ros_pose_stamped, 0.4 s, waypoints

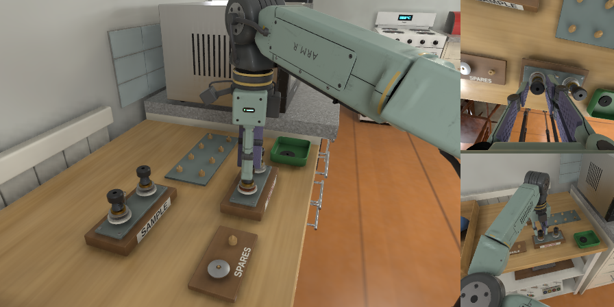R 706 80 91, 1 0 -100, 10 -99 0, 32. Camera 620 544 369, 22 -85 -48, -97 -26 1
pose: {position: {x: 0.7057, y: 0.0803, z: 0.0914}, orientation: {x: 0.999, y: 0.051, z: 0.003, w: 0.000}}
gripper: {position: 0.0317}

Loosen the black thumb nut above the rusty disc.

pose: {position: {x: 0.7060, y: 0.0807, z: 0.0919}, orientation: {x: 0.915, y: -0.404, z: 0.002, w: 0.002}}
